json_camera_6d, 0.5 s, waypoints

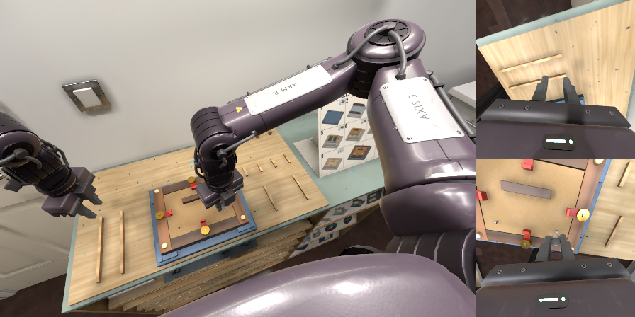R -44 131 570, 0 62 78, 82 -45 36, 18. L -399 138 550, 0 62 78, -2 -78 62, 28. Base. Camera 634, 0 -62 -78
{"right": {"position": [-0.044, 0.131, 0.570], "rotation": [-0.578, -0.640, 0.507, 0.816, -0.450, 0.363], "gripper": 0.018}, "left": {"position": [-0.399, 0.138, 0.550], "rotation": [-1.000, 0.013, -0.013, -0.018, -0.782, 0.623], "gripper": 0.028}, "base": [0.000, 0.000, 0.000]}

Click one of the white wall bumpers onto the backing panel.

{"right": {"position": [-0.043, 0.149, 0.595], "rotation": [-0.578, -0.641, 0.506, 0.816, -0.450, 0.363], "gripper": 0.000}, "left": {"position": [-0.399, 0.138, 0.550], "rotation": [-1.000, 0.011, -0.013, -0.017, -0.782, 0.623], "gripper": 0.028}, "base": [0.000, 0.000, 0.000]}
